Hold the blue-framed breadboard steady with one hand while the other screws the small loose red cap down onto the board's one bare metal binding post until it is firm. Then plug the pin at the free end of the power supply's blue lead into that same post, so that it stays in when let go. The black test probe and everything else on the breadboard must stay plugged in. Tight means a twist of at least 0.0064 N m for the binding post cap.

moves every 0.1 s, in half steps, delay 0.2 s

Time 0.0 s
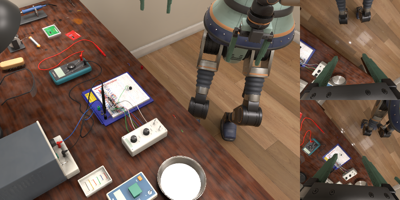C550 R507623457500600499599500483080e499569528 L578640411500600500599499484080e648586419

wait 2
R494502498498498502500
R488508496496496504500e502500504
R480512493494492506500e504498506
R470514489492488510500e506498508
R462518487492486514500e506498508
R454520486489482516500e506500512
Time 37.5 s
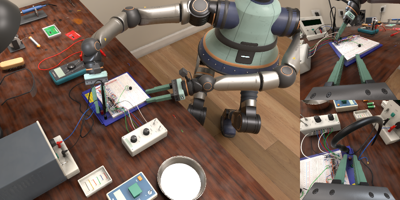C550 R460693398523575438406501466019e482660495 L501696419404529493493501600036e628670426

R498504500502460502500
R498504500502466502500
R500504500502478500500
hold
R496504500500498500500
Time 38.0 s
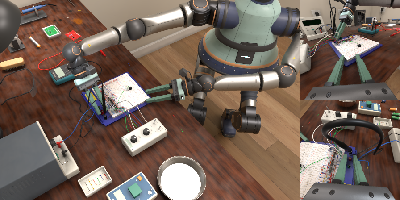C550 R461693398544575450424501435018e488657474 L501696419404528493493501600036e628670426

hold
hold
hold
R496504500500502500490
R496504498
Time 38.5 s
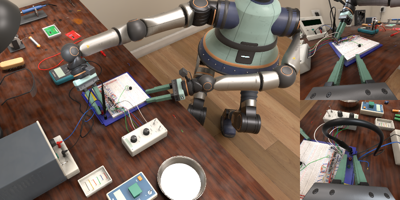C550 R460693398544575450425500434018e488656473 L501696419404528493493501600036e628670426

R494504498500502500500
R496504498500512500500
R496504498500526500500
R496504498500534500500
R496506498500540500500
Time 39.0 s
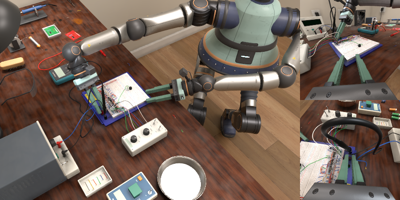C550 R460693398538575446418500442010e485659481 L501696419404529493493501600036e628670426

R496506498500548500500
R498506498500550500500
R498506498500550500500
R498506498500550498500
R498506500500548498500
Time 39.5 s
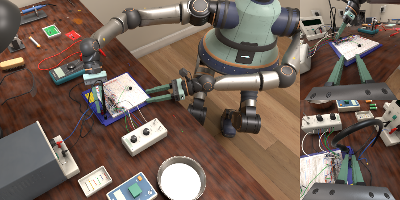C550 R459693398512575435402499481010e481658501 L501696419404529493493501600036e628670426

R498506500500548498500
R498504500500546498500
R500504500500528498500
hold
hold
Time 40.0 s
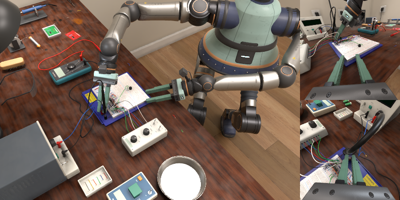C550 R459693398485574435402499521009e481656506 L501696419404528493493501600036e628670426

R500504498502500496500
hold
hold
R500504500500500500509
hold
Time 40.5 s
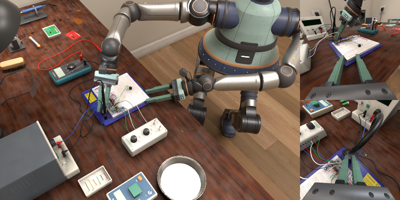C550 R459693398485575435402500522009e481656506 L501696419404529493493501600036e628670426

hold
hold
R498504498500494498500
R500504498500474498500
R502504498500452498500
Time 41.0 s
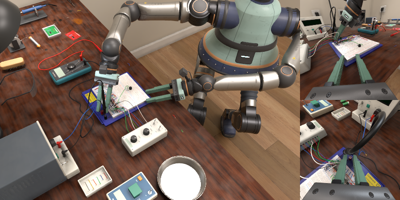C550 R459693398486575435402500521018e481656506 L501696419404528493493501600036e628670426

R500502498500440500500
R500504498500438500500
R500504498500438500500
R500502498500438500500
R500502498500450502500
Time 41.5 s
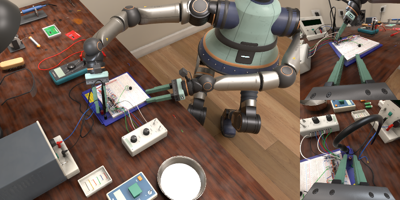C550 R460693398521574437405501469018e482660497 L501696419404529493493501600036e628670426

R500504500502458502500
R496504502502464500500
R498504500502472500500
R500504500
hold
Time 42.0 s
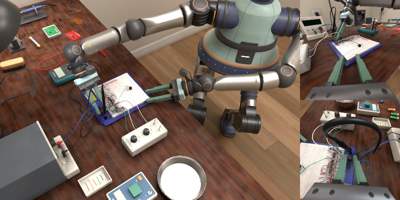C550 R461693398544574449424501435018e488657474 L501696419404528493493501600036e628670426

hold
R496504498500500500500
hold
hold
hold
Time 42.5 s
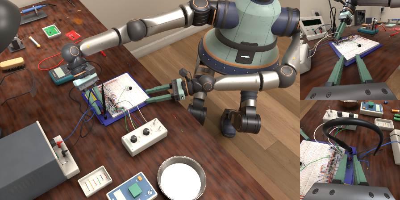C550 R460693398544575450425500434018e488657474 L501696419404528493493501600036e628670426

R496504500500500498490
R496504500500502498500
R496504498500514500500
R496504498500526500500
R496504498500534500500
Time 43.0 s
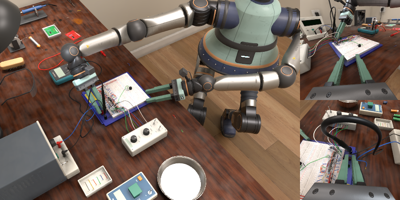C550 R460693398542574448422500438010e487658477 L501696419404528493493501600036e628670426

R498504498500542500500
R498504498500546500500
R498506498500548500500
R498506498500548498500
R498506500500550498500
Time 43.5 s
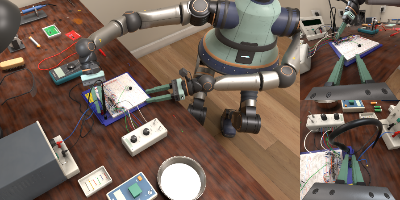C550 R459692398518575436404499472010e482660498 L501696419404529493493501600036e628670426

R498506500500548498500
R498506500500548498500
R500504500500544498500
R500504500502526498500
R500504500502510496500
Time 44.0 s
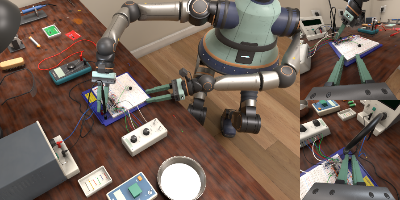C550 R459693398487574434402499518010e481656507 L501696419404528493493501600036e628670426

hold
hold
R498502498500500500500
hold
hold
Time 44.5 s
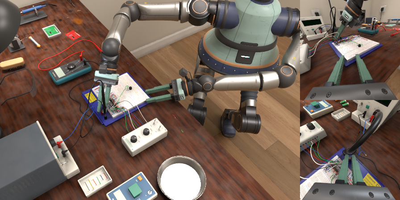C550 R459693398485574434403500523010e481656507 L501696419404529493493501600036e628670426

hold
R498502498500500498509
hold
R498504500
hold
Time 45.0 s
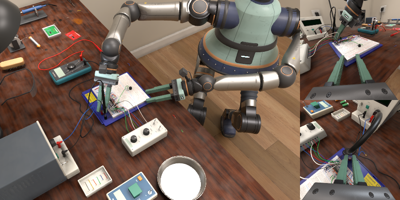C550 R459692398485574434403500523019e481656507 L501696419404528493493501600036e628670426

R498504500502498500500
R500504498502478500500
R502504498502452498500
R502506500502440498500
R502504498502438500500
R502502498502438500500
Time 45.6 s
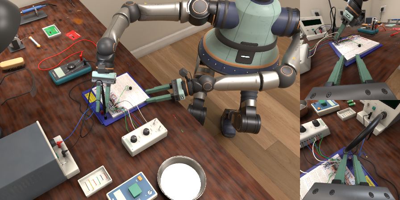C550 R459693398501575434400501500018e481658504 L501696419404529493493501600036e628670426

R500502498500438500500
R500504500500448500500
R500504500500460502500
R496504500502464502500
R498504500502470500500
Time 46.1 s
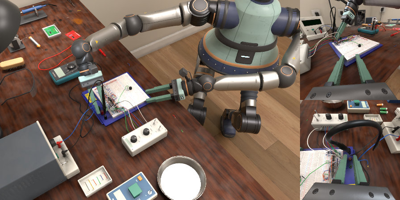C550 R460692398535574443414501449018e484661484 L501696419404528493493501600036e628670426

R500504500500484500500
hold
hold
hold
hold
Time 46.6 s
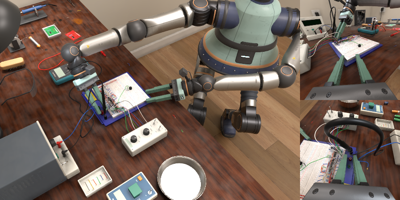C550 R461693398544574450425500434018e488657474 L501696419404528493493501600036e628670426

hold
R496504498502500500490
R494504498500502500500
R496504496500514500500
R496506498500526500500
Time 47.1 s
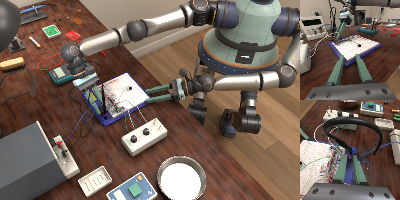C550 R460693398544575450425500434014e488657473 L501696419404528493493501600036e628670426

R496506498500532500500
R496506498500540500500
R496506498500546500500
R498506498500548498500
R498506498500550498500
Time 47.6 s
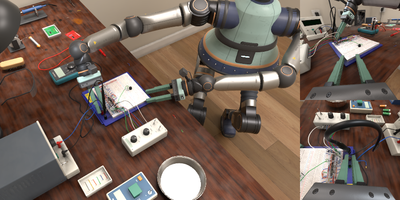C550 R460692398528575440409500458010e482661493 L501696419404528493493501600036e628670426

R498506498500550500500
R498506500500548500500
R498506500500548498500
R498506500500548496500
R500504500500530496500
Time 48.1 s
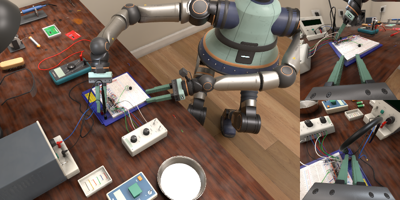C550 R459692398497574433400499503010e481657506 L501696419404529493493501600036e628670426

hold
hold
R500504498502500498500
hold
hold
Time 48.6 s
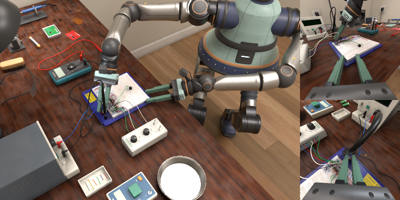C550 R459692398485574434402500522010e481657506 L501696419404529493493501600036e628670426

R500504500500498498509
hold
hold
hold
R498504498502498500500
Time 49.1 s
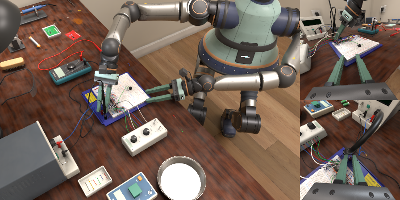C550 R459693398486574435402501521019e481657506 L501696419404528493493501600036e628670426

R500504498502478500500
R502504498500452498500
R500504500500442498500
R500502498500438500500
R500502498502436502500
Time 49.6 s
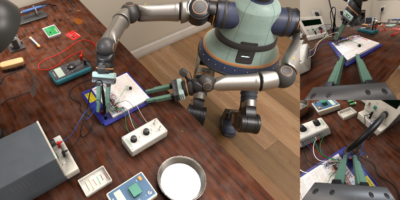C550 R459693398502575434400501499019e481658503 L501696419404529493493501600036e628670426

R500504498502438500500
R500504498500448500500
R500504500500460500500
R496504502502466502500
R498504500502472502500
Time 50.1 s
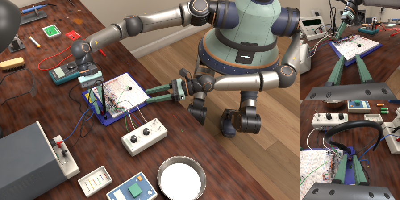C550 R460693398535574443415501448018e485661483 L501696419404528493493501600036e628670426

R500504500500486500500
R496504502500496500500
hold
hold
hold
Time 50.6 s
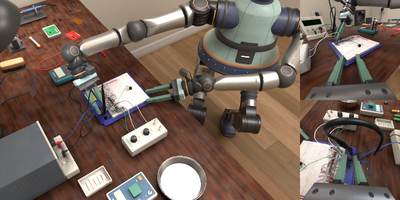C550 R460692398544575450425500434018e488657474 L501696419404528493493501600036e628670426

R496506498500500500490
R494506496500502500500
R494504496500514500500
R496504496500526500500
R496504498500534500500
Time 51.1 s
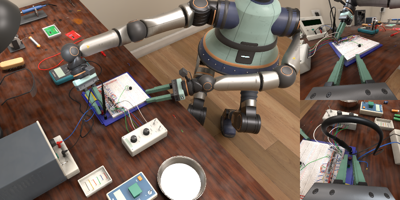C550 R460693398543575449424500436010e487659476 L501696419404528493493501600036e628670426

R496504498500540500500
R496504498500546500500
R498504498500548500500
R498504498500548498500
R498504498500548498500
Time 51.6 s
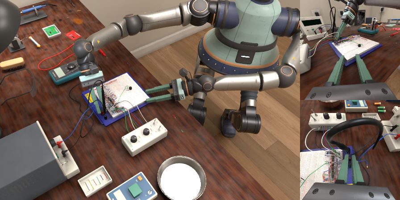C550 R460693398522575438406500467010e482661497 L501696419404529493493501600036e628670426

R498504498500550500500
R498504498500548498500
R498504500500548498500
R500504498500530498500
R500504498500510498500
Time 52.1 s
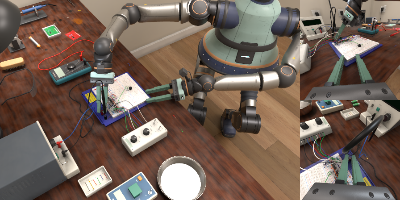C550 R459693398491575434401500513010e481657506 L501696419404529493493501600036e628670426

hold
R500504498500500498500
hold
hold
R500504498500500498508
hold
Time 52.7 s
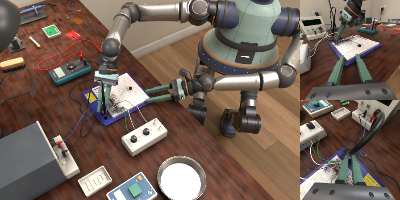C550 R459693398485575435402500522010e481657506 L501696419404529493493501600036e628670426

hold
hold
R498504500500496500500
R500504500500476500500
R500502500500454498500
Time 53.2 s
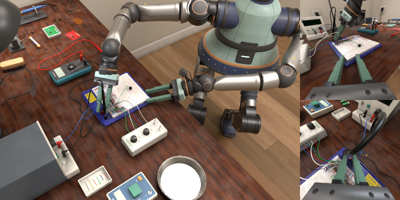C550 R459693397486575435402500521018e481657506 L501696419404528493493501600036e628670426

R500502500500442498500
R500502498500438500500
R500502498502438500500
R500504498502438500500
R500504500500448500500
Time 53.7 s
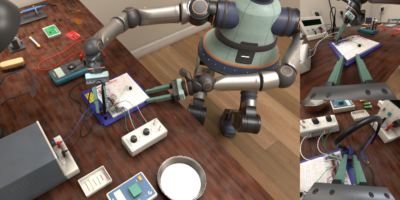C550 R460693398521575437405501470018e482662496 L501696419404529493493501600036e628670426

R500504500500460500500
R496504500502466502500
R498504500502470502500
hold
R498504500500496500500
